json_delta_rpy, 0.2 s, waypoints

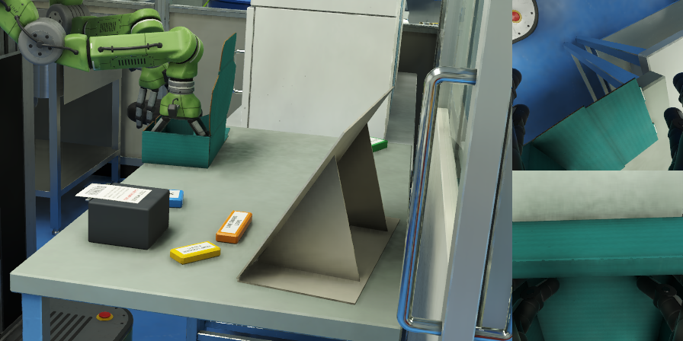R 407 -82 817, 0 1 -100, -100 -8 0, 79, tips 18 -48 147, 18 47 146, -18 45 146, -18 -45 146. L 275 195 850, 8 36 -93, 37 85 37, 126, tips 18 74 147, 18 -75 147, -18 -74 147, -18 74 147. Base. Camera 932 -1877 1342, -18 94 -29, 98 20 6

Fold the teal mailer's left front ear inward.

{"right": {"position": {"x": -4.1, "y": -2.0, "z": -14.3}, "rotation": {"roll": -0.3, "pitch": 0.2, "yaw": 0.0}, "grip": 0.66, "thumb": {"thumb_x": 0.0, "thumb_y": -1.0, "thumb_z": -1.0}, "index": {"index_x": 0.0, "index_y": 2.2, "index_z": 1.0}, "middle": {"middle_x": 0.0, "middle_y": 4.0, "middle_z": 0.0}, "ring": {"ring_x": 0.0, "ring_y": -3.0, "ring_z": 0.0}}, "left": {"position": {"x": -38.3, "y": -6.2, "z": -7.0}, "rotation": {"roll": 0.5, "pitch": 2.1, "yaw": -13.0}, "thumb": {"thumb_x": 0.0, "thumb_y": -0.1, "thumb_z": 0.0}, "index": {"index_x": 0.0, "index_y": 0.1, "index_z": -0.3}, "middle": {"middle_x": 0.0, "middle_y": 0.5, "middle_z": -0.2}, "ring": {"ring_x": 0.0, "ring_y": -0.1, "ring_z": 0.1}}}
